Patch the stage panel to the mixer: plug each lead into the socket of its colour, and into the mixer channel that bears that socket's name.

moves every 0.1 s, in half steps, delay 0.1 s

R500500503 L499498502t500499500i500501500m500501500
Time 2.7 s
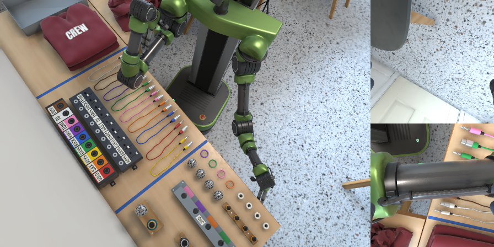C569 R482743451500600500449500414126t500425646i512574647m488574647e455766408 L643854276513588454553533578126t500575645i512426647m488426647e612826368

L506498502496500502500t500491500i500509500m500509500
L516498506492500506500t500488500i500512500m500512500
L529500512486500509500t500489500i500511500m500511500
L538498514482500511500t500489500i500511500m500511500
L537498516481500510500t500489500i500511500m500511500
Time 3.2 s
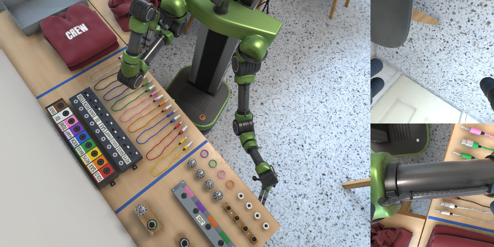C569 R482743451500600500449500414126t500425646i512574647m488574647e455766408 L646854276509586449552539576107t500563646i512439647m488439647e614827370

L531496513482500508500t500489500i500511500m500511500
L521496510488500505500t500489500i500511500m500511500
R497500503 Lt500489500i500511500m500511500
Lt500489500i500511500m500511500
Lt500489500i500511500m500511500
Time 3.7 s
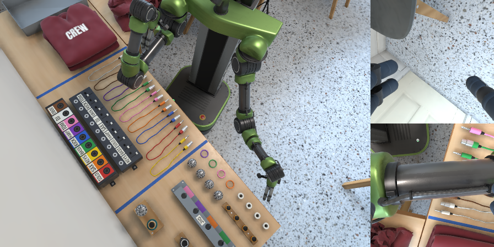C569 R482743451500600500449500414126t500425646i512574647m488574647e455766408 L652854278505581441549549572073t500546646i512455647m488455647e617830375

Lt500489500i500512500m500512500
Lt500488500i500512500m500512500
Lt500488500i500512500m500512500
Lt500494500i500505500m500505500
Lt500489497i500509498m500509498
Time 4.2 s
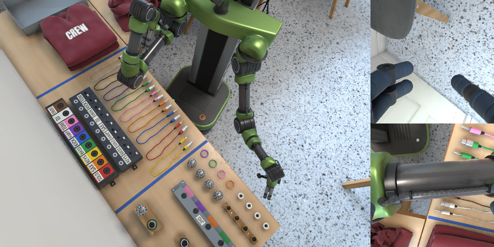C569 R482743451500600500449500414126t500425646i512574647m488574647e455766408 L652854278505581441549549572039t500528646i512472647m488472647e617830375

L500496503499500502500t500495500i500505500m500505500
Lt500490497i500507498m500507498
Lt500480492i500516495m500516495
Lt500496499i500504499m500504499
Lt500492497i500508498m500508498
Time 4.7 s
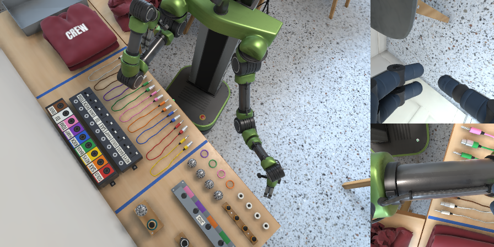C569 R482743451500600500449500414126t500425646i512574647m488574647e455766408 L652854278504581441549550572008t500511641i512485644m488485644e617830375

Lt500512505i500492503m500492503
R500496503 L499494502
R500490503e500492500 L499488502e498490499
R500480503e500484500 L499478502i500497501m500497501e498480499
R499472504e500476500 L499470502e498470499
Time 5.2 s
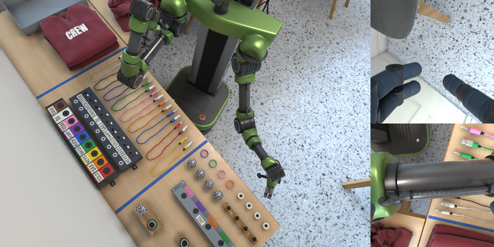C569 R482742451500600500449500414126t500425646i512574647m488574647e455766408 L652853278504581441549550572025t500521645i512479646m488479646e617830375

R499466504e500470500 L499464502e498464499
R497460503e500462500 L500456503e498458499
R499452502e500456500 L500450503e498452499
R499444502e500448500 L500442503e500448497
R500438503e500440500 L499434502e501446496
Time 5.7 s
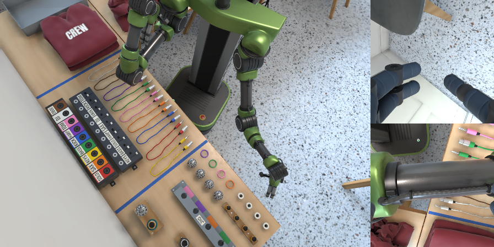C569 R482734451500600500449500414126t500425646i512574647m488574647e455758408 L652844278505581441549550572026t500522645i512479647m488479647e617822375

R500442503e500444500 L499438502e501446496
R500446503e500448500 L499442502e500446497
R499446504e500450500 L499444502e498446499
R499446504e500450500 L499446502e498446499
R499448504e500450500 L500446503e498446499
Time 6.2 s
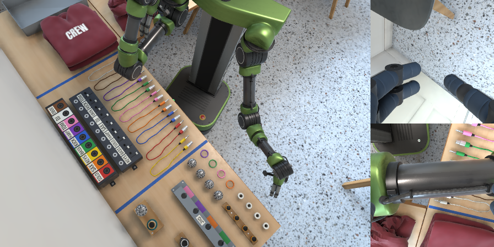C569 R482721451500600500449500414126t500425646i512574647m488574647e455745408 L652831278505581441549550572026t500522645i512479647m488479647e617811375

R500448503e500452500 L500446503e498446499
R499448502e500450500 L500444503e500446497
R499448502e500452500 L499446502e500448497
R499448504e500450500 L499446502e500448497
R499450504e500452500 L499446502e500448497
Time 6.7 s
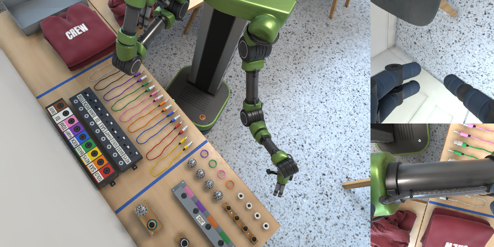C569 R482709451500600500449500414126t500425646i512574647m488574647e455734408 L652820278504581441549550572026t500522645i512479647m488479647e617799375

R499450504e500454500 L500448503e498448499
R500448503e500452500 L500446503e500448497
R500448503e500452500 L500446503e500448497
R500448503e500452500 L499446502e500448497
R499450504e500454500 L499448502e498448499
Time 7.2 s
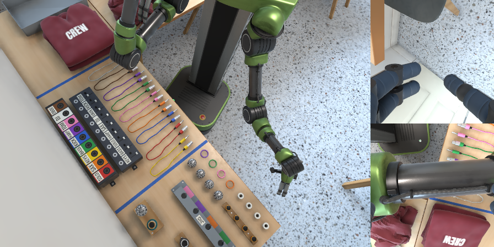C569 R482698451500600500449500414126t500425646i512574647m488574647e455722408 L652809278504581441549550572026t500522645i512479647m488479647e617788375

R499450504e500454500 L499448502e498448499
R499452504e500454500 L500448503e498448499
R497448503e500452500 L500444503e500448497
R497448503e500452500 L500446503e500448497
R500448503e500452500 L499446502e500448497
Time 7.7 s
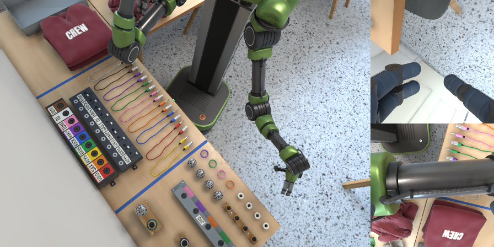C569 R482687451500600500449500414126t500425646i512574647m488574647e455711408 L652797278504581441549550572026t500522645i512479647m488479647e617777375

R500450503e500454500 L499450502e498448499
R500448503e500452500 L499446502e498448499
R499450504e500454500 L500448503e498448499
R499448504e500452500 L500446503e498448499
R499448504e500452500 L500444503e500448497
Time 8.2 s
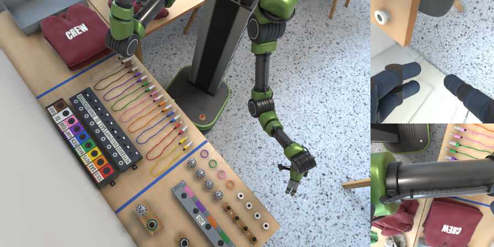C569 R482676451500600500449500414126t500425646i512574647m488574647e455700408 L652786278504581441549550572026t500522645i512479647m488479647e617766375

R499450504e500454500 L499448502e498448499
R499452504e500454500 L499448502e498448499
R499450504e500452500 L497446503e498448499
R499448504e500452500 L499446504e498448499
R499448504e500452500 L499446504e498448499
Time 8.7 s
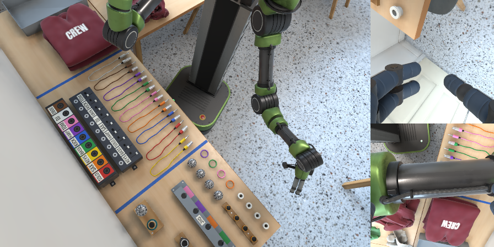C569 R482665451500600500449500414126t500425646i512574647m488574647e455689408 L652775278504581441549550572026t500522645i512479647m488479647e617754375

R500450503e500454500 L500448503e498448499
R499448502e500452500 L500446503e500448497
R499450502e500454500 L500446503e500448497
R499450504e500452500 L499446502e500448497
R499450504e500454500 L499448502e498448499
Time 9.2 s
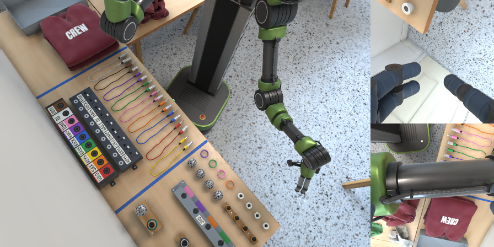C569 R482654451500600500449500414126t500425646i512574647m488574647e455678408 L652764278504581441549550572026t500522645i512479647m488479647e617743375

R499454504e500456500 L499452502e498448499
R499460504e502464501 L500458503e499450502
R499468504e502472501 L499466504e499458502
R499476504 L499474504e499470502
R499484504 L499482504e498482499
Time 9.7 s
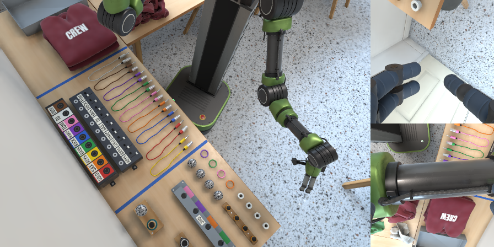C569 R482645451500600500449500414126t500425646i512574647m488574647e455668408 L652755278504581441549550572026t500522645i512479647m488479647e617733375

hold
hold
hold
R499496504 L499494502
R499486504e500490500 L499484502e500486497
R499474504e500476500 L499472502e500472497
